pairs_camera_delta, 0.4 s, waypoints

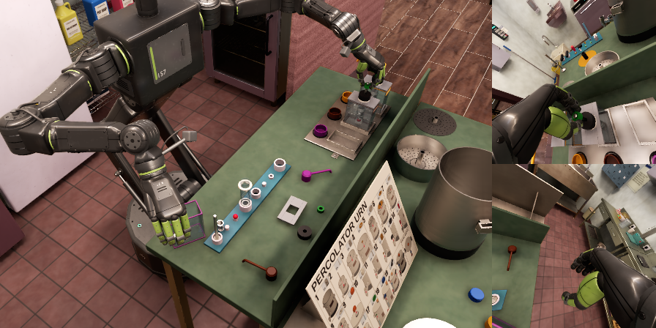R -156 140 973, 1 69 72, 47 64 -61, 50, tips 15 14 124, 21 79 125, 4 80 125, -12 80 122, -27 82 109. L 413 -272 1449, 5 66 75, -96 -18 22, 14, tips 16 -31 124, 24 -59 125, 7 -60 125, -10 -43 58, -21 -42 52. Base. Camera 1066, -1 -69 -73

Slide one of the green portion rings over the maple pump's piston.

R: position x=+0 y=+0 z=+0 rotation rx=+0.1 ry=+0.0 rz=+0.0 grip=+1 thumb thumb_x=+0 thumb_y=+1 thumb_z=+0 index index_x=+0 index_y=+0 index_z=+0 middle middle_x=+0 middle_y=+0 middle_z=+0 ring ring_x=+0 ring_y=+1 ring_z=+0 little little_x=+0 little_y=+0 little_z=+0 | L: position x=+0 y=+11 z=+11 rotation rx=+0.0 ry=+0.3 rz=+0.4 grip=-14 thumb thumb_x=+1 thumb_y=-7 thumb_z=-2 index index_x=-1 index_y=+3 index_z=-1 middle middle_x=-1 middle_y=+4 middle_z=-2 ring ring_x=+0 ring_y=+1 ring_z=-1 little little_x=+0 little_y=+0 little_z=+0 | base forward=+0 left=+0 turn_left=+0.0
